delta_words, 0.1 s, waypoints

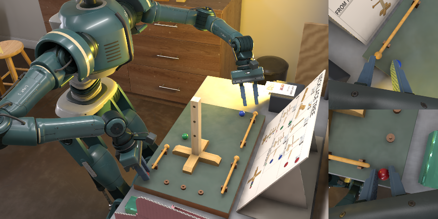R -107 807 797, 34 94 0, 1 -1 -100, 22. L 268 772 1097, 10 86 -50, -99 13 1, 30. Base. Camera 853, -4 58 81, 100 6 0

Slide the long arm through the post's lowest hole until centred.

R right 0 cw 1 close 22 L right 4 away 4 tipaway 1 ccw 1 B500500500
